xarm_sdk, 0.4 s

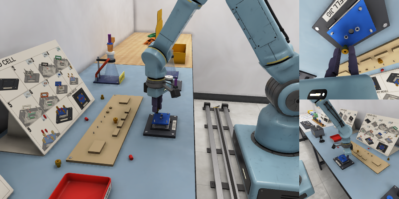R 476 -63 60, 0 1 -100, 43 91 1, 20. Base. Camera 382 765 459, 13 -91 -40, -99 -14 1
arm.set_servo_cartesian([475.9, -63.1, 60.1, 179.7, -0.3, 154.8])
arm.set_gripper_position(238)
base.move(0.0, 0.0, 0.0)

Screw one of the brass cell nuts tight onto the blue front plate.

arm.set_servo_cartesian([467.7, -62.4, 60.2, 179.7, -0.3, 207.4])
base.move(0.0, -0.1, 0.0)
